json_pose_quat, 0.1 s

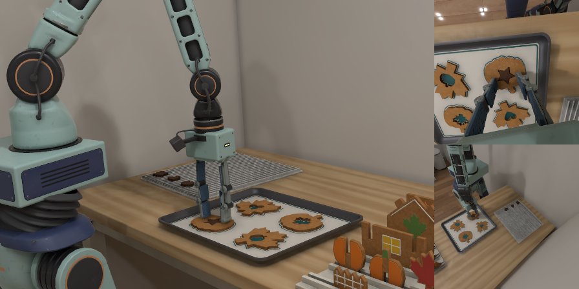R 274 -240 875, 0 0 -100, 5 100 0, 48. Base. Camera -763 -1098 1335, 76 61 -23, 62 -79 -7
{"arm": {"position": [0.274, -0.240, 0.875], "rotation": [0.001, 0.025, 1.000, 0.000], "gripper": 0.048}, "base": [0.000, 0.000, 0.000]}

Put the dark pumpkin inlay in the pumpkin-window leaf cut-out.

{"arm": {"position": [0.274, -0.240, 0.880]}}
